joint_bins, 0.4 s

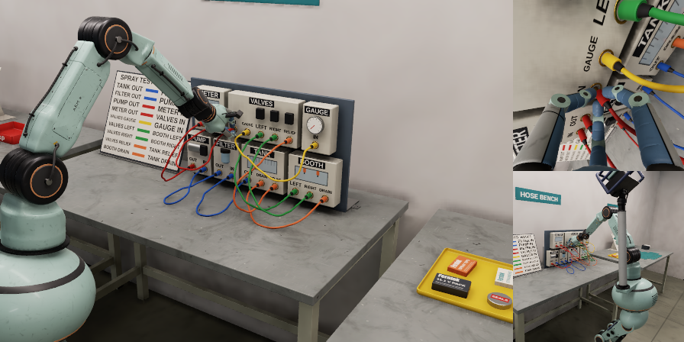R joints 9 24 101 134 16 55, 685 -60 234, 85 6 -53, -52 23 -82, 12, tips 0 -12 147, 14 7 147, -12 7 146. Torso joints 256. Base. Camera -787 -1092 748, 79 50 -35, 53 -85 1

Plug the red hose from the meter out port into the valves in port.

129 128 120 70 121 183 0 128 128 127 128 128 128 128 128 128 128 128 128 128
